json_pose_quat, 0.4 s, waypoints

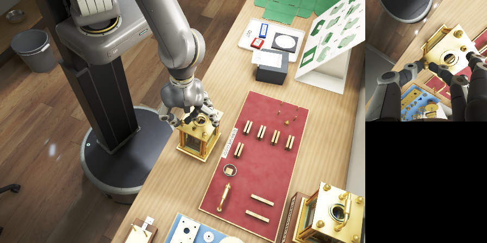R 472 -53 178, 0 0 -100, 59 81 0, 10, tips 0 -19 176, 30 95 177, 0 15 178, -30 94 176. Base. Camera 799 -410 885, -38 41 -83, 75 66 -1
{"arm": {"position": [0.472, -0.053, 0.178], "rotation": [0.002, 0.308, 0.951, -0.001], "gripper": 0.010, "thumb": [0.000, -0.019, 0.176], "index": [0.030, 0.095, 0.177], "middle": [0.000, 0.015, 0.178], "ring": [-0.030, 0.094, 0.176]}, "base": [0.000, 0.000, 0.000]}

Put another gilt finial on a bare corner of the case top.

{"arm": {"position": [0.472, -0.053, 0.173], "rotation": [0.002, 0.309, 0.951, -0.001], "gripper": 0.000, "thumb": [0.000, -0.011, 0.173], "index": [0.030, 0.095, 0.176], "middle": [0.000, 0.004, 0.174]}}
